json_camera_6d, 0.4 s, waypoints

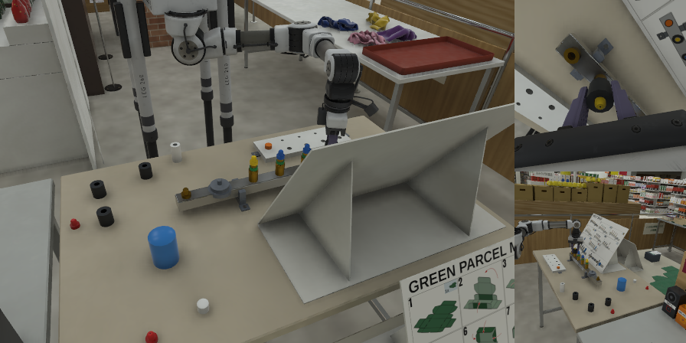R 197 -62 991, -1 80 60, -12 59 -80, 33. Base. Camera 1482, 2 -80 -60
{"arm": {"position": [0.197, -0.062, 0.991], "rotation": [0.993, 0.080, -0.084, -0.115, 0.594, -0.796], "gripper": 0.033}, "base": [0.000, 0.000, 0.000]}

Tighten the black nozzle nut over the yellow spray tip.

{"arm": {"position": [0.198, -0.062, 0.991], "rotation": [0.772, 0.387, -0.504, -0.636, 0.453, -0.625], "gripper": 0.024}, "base": [0.000, 0.000, 0.000]}
